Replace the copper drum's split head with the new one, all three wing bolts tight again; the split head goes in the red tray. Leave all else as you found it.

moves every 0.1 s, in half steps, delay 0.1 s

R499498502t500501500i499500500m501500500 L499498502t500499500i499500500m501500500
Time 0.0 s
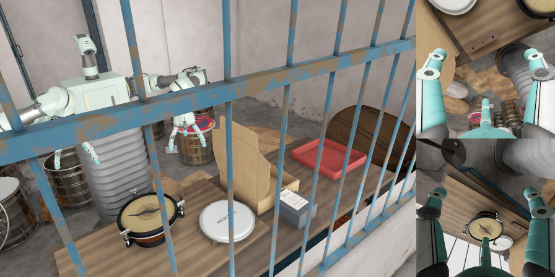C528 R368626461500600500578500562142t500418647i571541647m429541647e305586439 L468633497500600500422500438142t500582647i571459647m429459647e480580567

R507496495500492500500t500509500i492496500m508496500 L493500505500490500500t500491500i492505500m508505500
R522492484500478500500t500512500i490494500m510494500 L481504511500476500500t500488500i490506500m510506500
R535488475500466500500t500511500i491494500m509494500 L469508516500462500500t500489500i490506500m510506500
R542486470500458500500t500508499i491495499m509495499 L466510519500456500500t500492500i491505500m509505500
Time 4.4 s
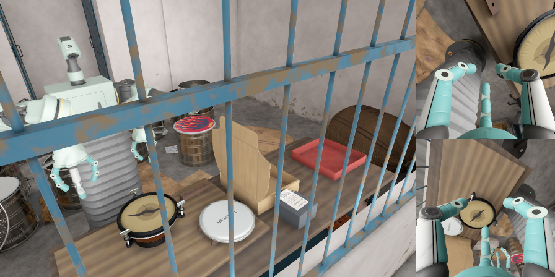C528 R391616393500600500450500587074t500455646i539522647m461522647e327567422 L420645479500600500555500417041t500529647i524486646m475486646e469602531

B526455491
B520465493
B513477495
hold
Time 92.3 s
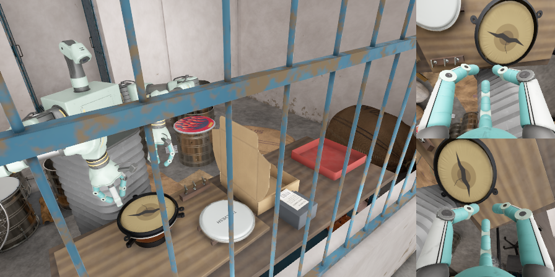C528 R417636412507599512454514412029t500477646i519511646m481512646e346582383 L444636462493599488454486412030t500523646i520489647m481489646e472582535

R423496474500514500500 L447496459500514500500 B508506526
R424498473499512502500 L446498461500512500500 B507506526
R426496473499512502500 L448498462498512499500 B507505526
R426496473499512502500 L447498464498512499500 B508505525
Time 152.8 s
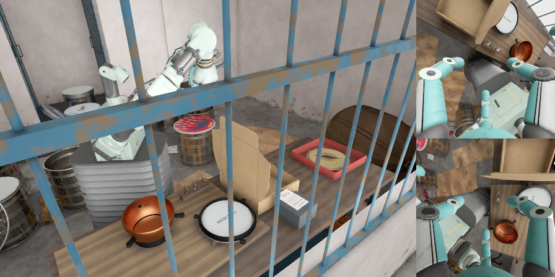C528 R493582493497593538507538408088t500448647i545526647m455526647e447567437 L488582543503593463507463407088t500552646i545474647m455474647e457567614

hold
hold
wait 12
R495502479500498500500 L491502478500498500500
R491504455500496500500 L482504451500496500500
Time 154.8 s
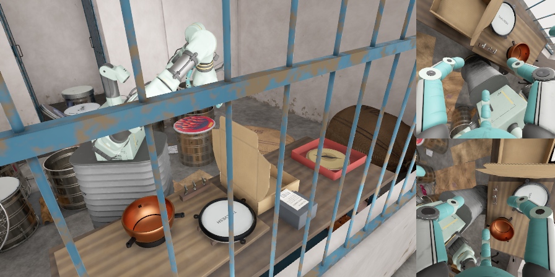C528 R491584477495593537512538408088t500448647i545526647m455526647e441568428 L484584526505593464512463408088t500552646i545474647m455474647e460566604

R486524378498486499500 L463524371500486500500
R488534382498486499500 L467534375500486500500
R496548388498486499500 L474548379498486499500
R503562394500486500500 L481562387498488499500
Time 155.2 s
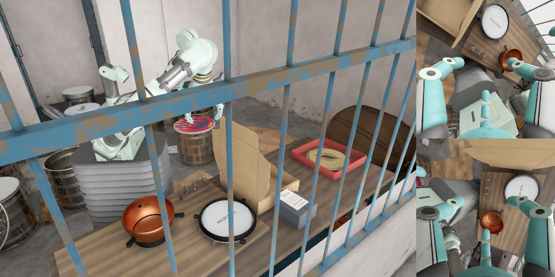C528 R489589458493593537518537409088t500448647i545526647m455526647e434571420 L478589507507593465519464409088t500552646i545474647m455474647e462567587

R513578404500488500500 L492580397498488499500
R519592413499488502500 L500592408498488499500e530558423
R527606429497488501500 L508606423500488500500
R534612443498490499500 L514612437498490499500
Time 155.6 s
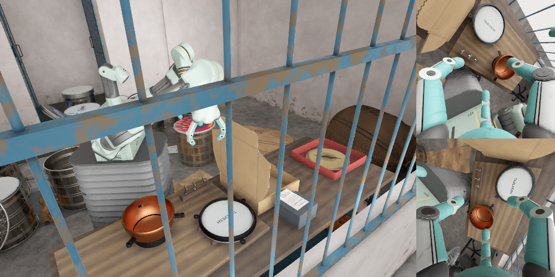C528 R491602441490593536525538411088t500448647i545526647m455526647e433578414 L477603489510593465525464410088t500552646i545474647m455474647e466575574

R537616458498490499500 L521616455498492499500
R539616468498492499500 L525616464498492499500
R539614473498492499500 L526614471
R540614475500494500500 L527612473500494500500
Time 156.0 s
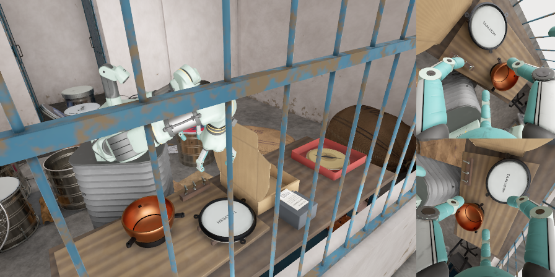C528 R499625433487593535531537412088t500448647i545526647m455526647e437589410 L482625480512593465530463412088t500552646i545474647m455474647e471587569

R539612477501494498500 L527612473500494500500
R539612477501494498500 L527614473498492499500
R539612477501494498500 L527614473498492499500
R539612477500494500500 L527612473498492499500e514586469
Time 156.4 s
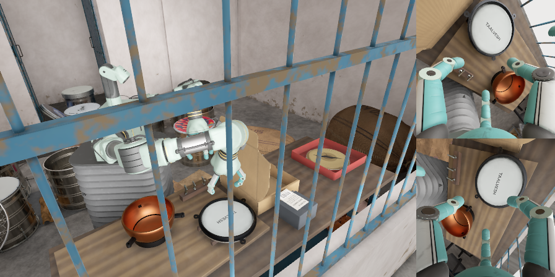C528 R506645428486593535534538414088t500448647i545526647m455526647e443598411 L487645475514593466534463413088t500552646i545474647m455474647e475600565

R539614477498494499500 L527612473
R539612477498492499500 L527612473500494500500
R539612477 L527612473498494499500
R536608478499494497500 L526608475498492499500
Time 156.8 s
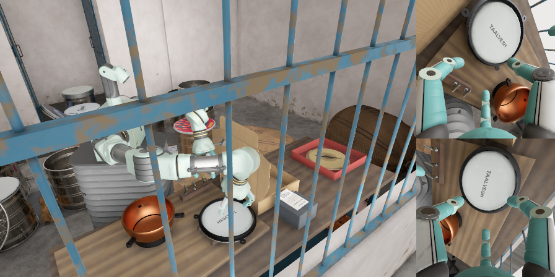C528 R512662424485593534537538415088t500448647i545526647m455526647e451608415 L491662470514593466537463415088t500552646i545474647m455474647e476613560

R530594481501494498500 L523594478
R523574485 L517572484500496500500
R513542493 L509542491
R504518500
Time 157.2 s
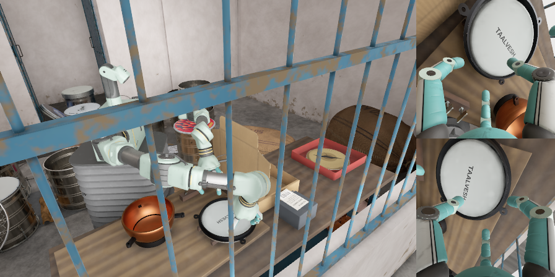C528 R518678420484592535540538417088t500448647i545526647m455526647e460618423 L496678466515593466539463416088t500552646i545474647m455474647e475623556

R496500503498500499500
hold
hold
L499498502
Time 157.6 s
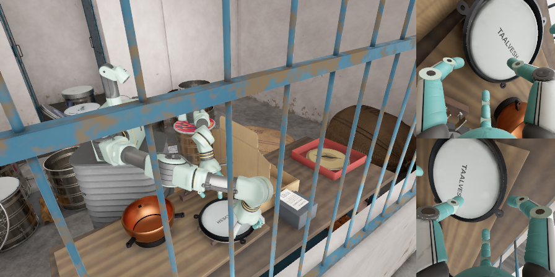C528 R518679420484593534540538416088t500448647i545526647m455526647e461619424 L496679466515593466540463416088t500552646i545474647m455474647e475623556

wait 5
L496496503
hold
L498494504
hold
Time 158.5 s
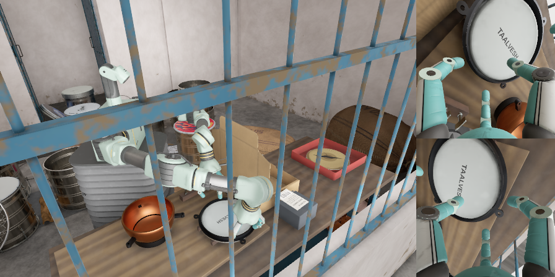C528 R518679420484593534540538416088t500448647i545526647m455526647e461619424 L496679466515593466540463416088t500552646i545474647m455474647e475623556

hold
hold
R493500505 L499500502
R488512505500504500500 L501514503499502497500
R487528504500506500500 L504530505499506497500
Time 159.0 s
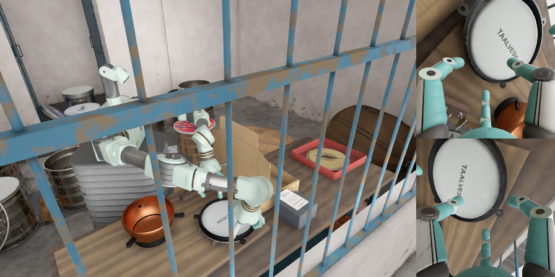C528 R518681420484593534539538416088t500448647i545526647m455526647e460619424 L496681466516593466539463416088t500552646i545474647m455474647e475623556

R485540503500508500500 L506544505
R487544503 L504546505
R491544504 L503546504500502500500
R493542505 L498542504
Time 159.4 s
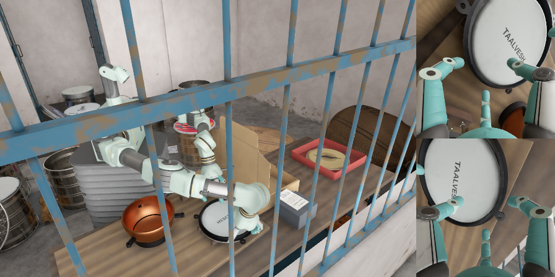C528 R517689420485593535537538415088t500448647i545526647m455526647e458623421 L498689466515593466537463415088t500552646i545474647m455474647e475629556

R495540506 L497540501
R494534508 L498534499
R492522512 L501524494
R489510517 L504510488
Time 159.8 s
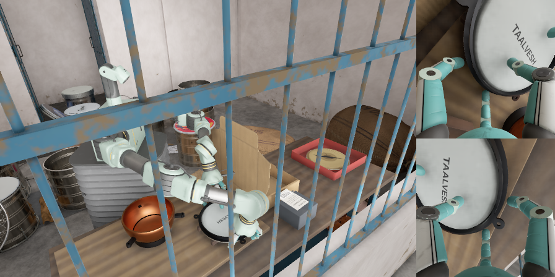C528 R517695421485593535537538415088t500448647i545526647m455526647e458626421 L498695466515593466537463415088t500552646i545474647m455474647e474633555

R487500520 L505500485
R486496520 L504496484
R487494520 L505496485
R487494520 L505496485
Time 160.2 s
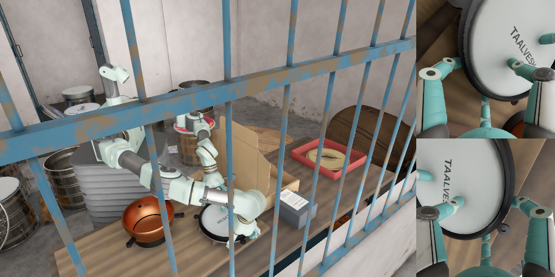C528 R515695423485593534537537415089t500448647i546527646m455528647e456626418 L499695463515593466537463415089t500552646i545473647m454472647e473633552

Rm500498500 L504496488498500499500
R493494514500500500500 Li499503500m501504500
Rt500505500i495494500m505494500 Lm502506500
Rt500511499i487489499m513489499 Lt500495500i495506500m505507500
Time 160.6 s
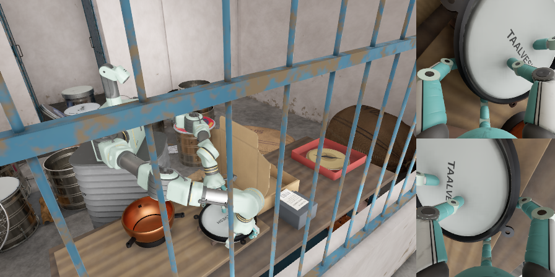C528 R515695424486593534536537414092t500449647i546531646m454531646e454625416 L499695462515593466537463415092t500551646i546470646m453469646e472634550

Rt500518498i478483497m522483497 Lt500489499i487510499m512511499
Rt500514498i479484497m521484497 Lt500483498i480515497m520515497
Rt500508499i486488498m514488498 Lt500487498i483514498m517514498
Rt500503500i491491499m509491499 Lt500492499i489511499m511512499
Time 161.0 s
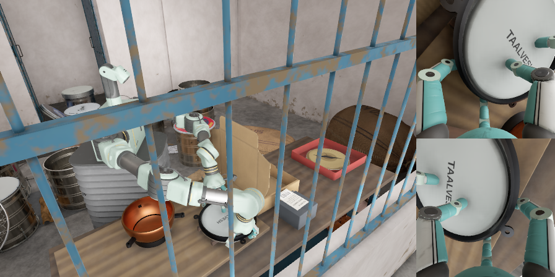C528 R515695424485593535536538415084t500455646i543530647m457530647e454625417 L499695462515592465536461415087t500546646i544470646m455468646e472634551

R496490512t500499501i496493500m504493500 L498490499t500497500i494508500m506509500
R496480512t500498501i497494500m503494500 L498480499t500499501i496507500m504508500
R495466511t500497500i498494500m502494500 L498466499t500501501i498506500m502507500
R492454512498500499500t500497500i499495500m501495500 L496454500i498506500m502506501
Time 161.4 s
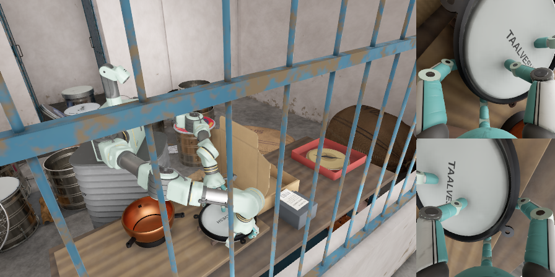C528 R515693424485593535536538415087t500454646i545531647m456530647e454624416 L500693462515592465537462415089t500547646i545469647m454468646e472633551

R487436512498502499500t500497500i499495500m501495500 L494436504502504501500t500502500i499505500m501506500
R481416515500506500500t500497500i500495500m500495500 L490416506502506501500
R475396514500508500500 L487396509500508500500t500502500i499505500m501506500
R469386516500508500500m500495500 L484386510501510498500i500505500
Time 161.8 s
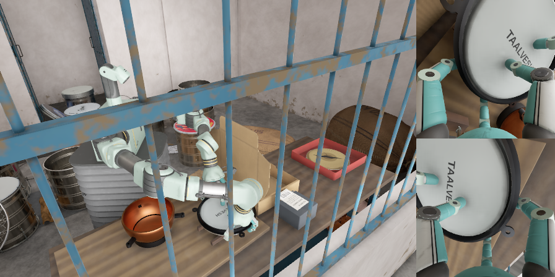C528 R513682425486593534534537413090t500451646i545531647m455531647e450618412 L499682463514593465534462414090t500548646i546469647m453468646e474625553

R469380516500508500500 L483382511500510500500m500505500e501432503
R469380516502510501500t500502500i496493500m504493500 L483380511500510500500t500502500e497434505
R472388515502508501500t500504500i494492500m507491500 L486388511500508500500e495440502
R475404514502508501500t500505500i493491500 L487402509500508500500t500501500i499505500m501505500
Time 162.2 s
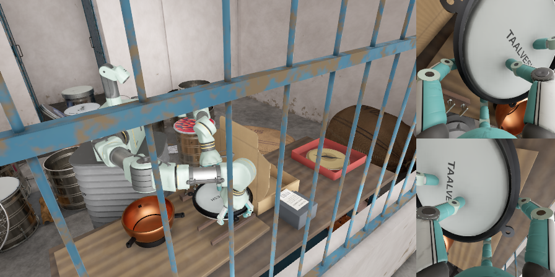C528 R508663426488593535529537412089t500451646i545531647m455531647e444609408 L496663465512592464530462412092t500549646i546469647m453468646e474613555

R480428512t500503500i495493500m505492500 L488428505t500498500i496507500m504507500
R486456511t500501500i497494500m503494500 L492456503500504500500t500494500i491510500m509510500
Rt500499500i498494500m502494500 Lt500492500i489510499m511511500
R495490509i499495500m501495500 Lt500494500i492509500m508510500
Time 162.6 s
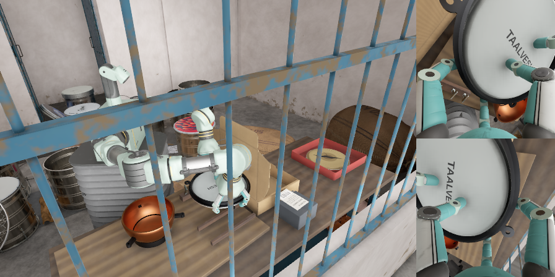C528 R506655427489593536527537411088t500452646i545531647m455531647e442605408 L495655466511593464527462412089t500548646i545470647m454469646e474608556

Rt500498500i500495500m501495500 Lt500497500i495508500m505508500
Lt500499500i497506500m503507500
Rm500495500 Li498506500m502506500
Ri500495500 Lt500501500i498505500m501506500
Rt500501500i497494500m503494500 Li499505500m501505500 B500500499
Rt500503500i495493500m505492500 Lm500505500 B496500492
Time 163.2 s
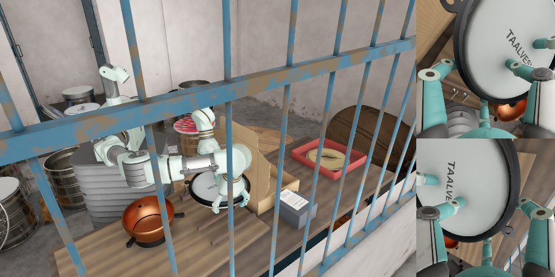C528 R506655427489593536527537411090t500450646i545531647m455531647e442605408 L495655465511593464527462412090t500549646i545470647m454469646e474608556

Rt500504500i494492500m506492500 Lt500501500i500504500 B488501479
Rt500503500i495492500m505492500 B479501462
Rt500501500i497493500m503493500 B472502448
Rt500499500i498494500m502494500 Li498505500m502506500 B466503436
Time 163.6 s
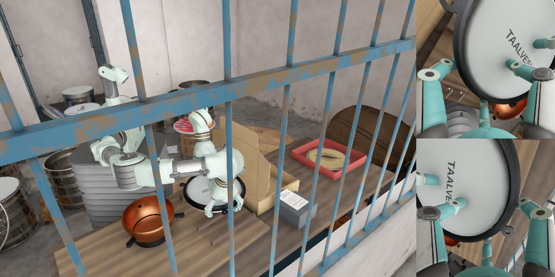C528 R493656418491593536520537409088t500452646i545531647m456530647e422605402 L485655458508593463521462410091t500549646i546469647m453468646e468608547

Ri499495500m501495500 Lt500498500i496507500m504507500 B462504429
Rt500499500m500495500 Lt500497500i495507500m505508500 B460504425
Ri500495500 B460504425
Rt500499500m500495500 Lt500498500i496506500m503507500 B462504428
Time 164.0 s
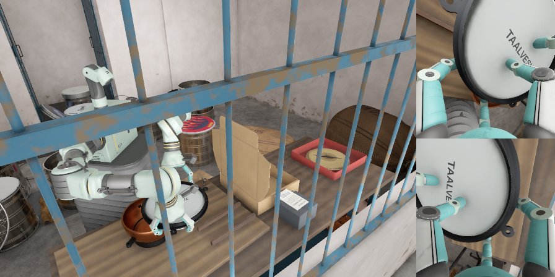C528 R451655399499593537502537407089t500451646i545531647m455531647e378605399 L450655440501593462502462407090t500549646i545469647m454469646e453608531

Lt500499500i498506500m502506500 B466503435
Ri500495500 Lt500500501i499505500m501505500 B471502445
Ri498494500m502494500 B478501459
Rt500502500i496493500m504493500 Lt500501500 B487501475
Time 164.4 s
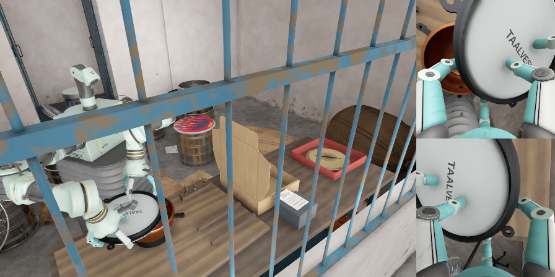C528 R410655390506593537484537409090t500450646i545531647m455531647e344605402 L417655430494593463485462409091t500549647i546469647m453469646e439608520

Rt500503500i495492500m505492500 Li500505500m501505500
Ri496493500 Li499505500
Rt500501500i497494500m503493500 L504496500t500499500i498506500m502506500
Ri498494500m502494500 Lt500498500i496507500m504507500
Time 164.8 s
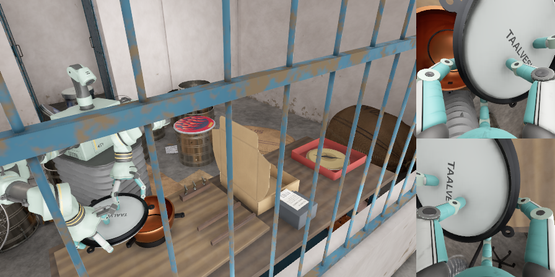C528 R408656390506593537483537409089t500451646i545531647m455531647e342605403 L416655429493593463483462409091t500549646i546469646m453468646e438608519

Rt500499500i499495500m501495500 Lt500497500i495507500m505507500
Ri500495500 Lt500498500i496507500m504507500
Rm500495500 Lt500499500i497506500m503506500
Rt500499500 Li498505500m502505500
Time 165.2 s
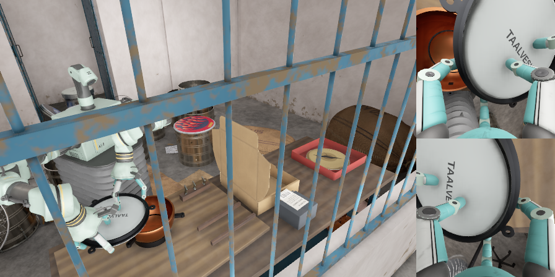C528 R407655390507593537483537409090t500451646i545531647m455531647e341605403 L415655429493593463483462409090t500549646i545469647m454469646e438608519

Lt500500501i499505500m501505500
Ri499495500m502494500
Rt500502500i497494500m503493500 Lt500501500i500505500m500505500
Rt500504500i495492500m505492500 Li499505500m501505501
